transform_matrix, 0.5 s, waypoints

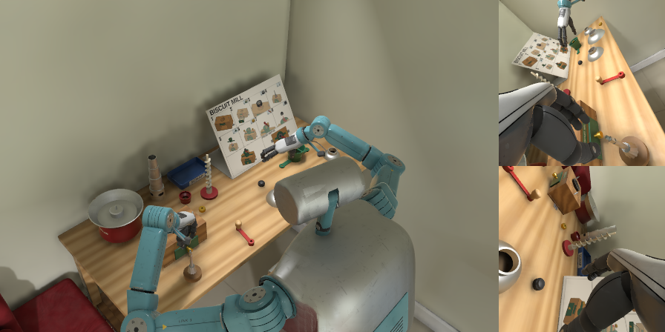R 593 -372 139, 42 -10 -90, 48 87 12, 96, tips 15 -11 123, 21 105 124, 4 105 126. L 502 158 171, 1 0 -100, -38 93 0, 31, tips 15 -23 125, 21 -69 125, 4 -70 125. Base. Camera -279 704 1290, 52 -55 -66, -71 -70 2
right matrix: -0.773 0.478 0.418 0.593 0.481 0.870 -0.105 -0.372 -0.414 0.120 -0.903 0.139; gripper: 0.096; thumb: 0.015 -0.011 0.123; index: 0.021 0.105 0.124; middle: 0.004 0.105 0.126
left matrix: -0.927 -0.376 0.010 0.502 -0.376 0.927 0.002 0.158 -0.010 -0.002 -1.000 0.171; gripper: 0.031; thumb: 0.015 -0.023 0.125; index: 0.021 -0.069 0.125; middle: 0.004 -0.070 0.125
base: 0.000 0.000 0.000

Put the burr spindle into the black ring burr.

right matrix: -0.773 0.478 0.417 0.593 0.481 0.870 -0.106 -0.372 -0.414 0.119 -0.903 0.139; thumb: 0.015 -0.012 0.123; index: 0.021 0.105 0.125; middle: 0.005 0.106 0.125
left matrix: -0.933 -0.359 -0.002 0.494 -0.359 0.933 0.007 0.160 -0.001 0.007 -1.000 0.165; gripper: 0.030; thumb: 0.015 -0.024 0.125; index: 0.020 -0.069 0.125
